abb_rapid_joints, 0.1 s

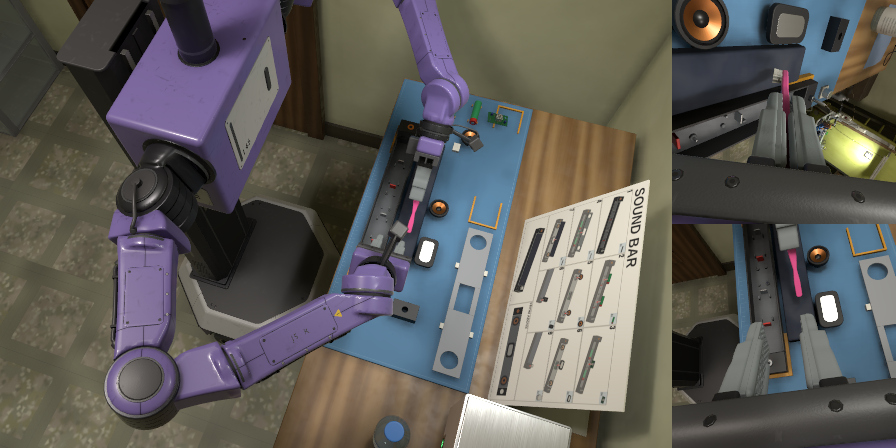R joints 106 71 66 121 114 56 -73, 427 -129 195, 0 72 -69, 100 0 0, 30. L joints 71 55 89 112 98 48 27, 444 44 107, -1 -75 -66, 0 -66 75, 6. Torso joints 702. Base. Camera 486 -544 1160, -16 40 -90, 95 31 -2
T_ROB_R: MoveAbsJ [106.3,70.6,65.8,121.4,113.6,56.4,-73.5], vmax, fine, tool0;
T_ROB_R: g_MoveTo 30.1;
T_ROB_L: MoveAbsJ [71.3,54.6,89.2,111.8,97.6,48.2,26.6], vmax, fine, tool0;
T_ROB_L: g_MoveTo 6.2;
Set_torso [701.6];
Set_base [0.0,0.0,0.0];

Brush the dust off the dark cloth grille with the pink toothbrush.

T_ROB_R: MoveAbsJ [106.3,70.6,65.8,121.5,113.5,56.3,-73.3], vmax, fine, tool0;
T_ROB_L: MoveAbsJ [71.1,45.3,87.7,109.1,91.1,43.6,37.3], vmax, fine, tool0;
T_ROB_L: g_MoveTo 0.0;
Set_base [-0.1,0.0,0.0];
